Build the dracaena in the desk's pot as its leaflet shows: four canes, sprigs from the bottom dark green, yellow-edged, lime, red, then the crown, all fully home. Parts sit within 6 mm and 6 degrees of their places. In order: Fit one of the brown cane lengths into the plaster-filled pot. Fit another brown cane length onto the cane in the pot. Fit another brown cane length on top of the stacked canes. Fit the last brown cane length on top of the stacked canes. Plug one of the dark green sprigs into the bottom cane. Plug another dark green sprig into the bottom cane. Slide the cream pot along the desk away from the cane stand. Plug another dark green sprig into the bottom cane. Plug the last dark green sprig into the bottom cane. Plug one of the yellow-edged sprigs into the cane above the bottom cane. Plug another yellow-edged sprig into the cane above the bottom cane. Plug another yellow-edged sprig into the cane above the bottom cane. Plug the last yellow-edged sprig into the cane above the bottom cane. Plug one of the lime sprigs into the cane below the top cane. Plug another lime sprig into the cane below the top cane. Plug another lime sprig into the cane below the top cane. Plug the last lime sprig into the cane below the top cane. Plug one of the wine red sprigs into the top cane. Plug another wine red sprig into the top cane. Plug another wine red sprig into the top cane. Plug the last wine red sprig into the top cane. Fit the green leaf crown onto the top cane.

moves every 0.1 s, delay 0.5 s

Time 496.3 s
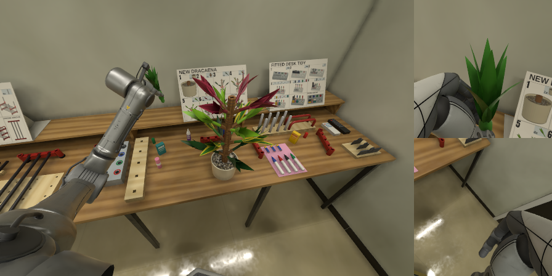C543 R621587270460588476583546531014t515529634i517572636m507547580r489543571e638519189 L444583420555569546563500423016t516466634i525434635m507433635r488453560e400610318

L531457489504513500500t499487496
L532459486504513501500t499487496
L532460484503513501500t499487496
L533463481502514502500t499487496
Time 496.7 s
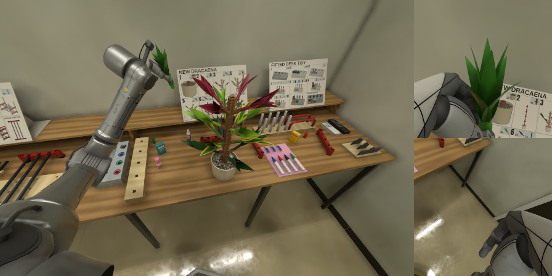C543 R621587270460588476583546531014t515529634i517572636m507547580r489543571e638519189 L458565418564566539549505413016t516466634i525434635m507433635r488453560e403601326

L535466479502514503500t499487496
L537473475501515503500t499487496
L539480472499516504500t499487496
L539489470498515505500t499487496
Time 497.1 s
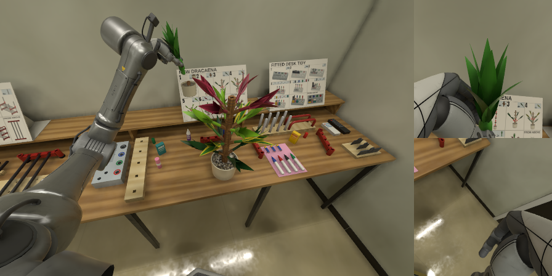C543 R621587270460588476583546531014t515529634i517572636m507547580r489543571e638519189 L472547413569566530531511405016t516466634i525434635m507433635r488453560e408590334

L539499469497515505500t499487496
L539510469496515506500t499488496
L536517470495514506500t499488496
L532522473495512506500t499487496
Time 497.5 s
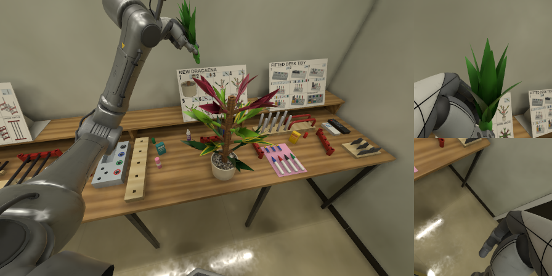C543 R621587270460588476583546531014t515529634i517572636m507547580r489543571e638519189 L488534403571569516509513401016t516466634i525434635m507433635r488453560e414580341

L527523476495510506500t499487496
L521521480496509505500t499487496
L515517484497507503500t499487496
L510513489498505502500t499487496
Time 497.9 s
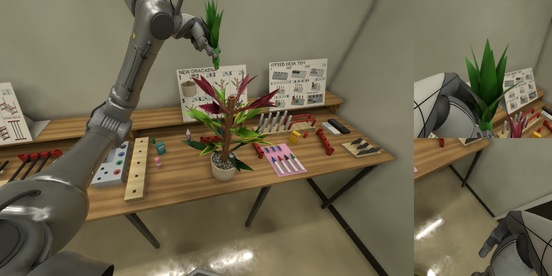C543 R621587270460588476583546531014t515529634i517572636m507547580r489543571e638519189 L505536389566575497487508401016t516466634i525435635m507433635r488453560e423575345

L506509493498503502500t499487496
L503505496t499487496
Lt498487496
Lt498487496
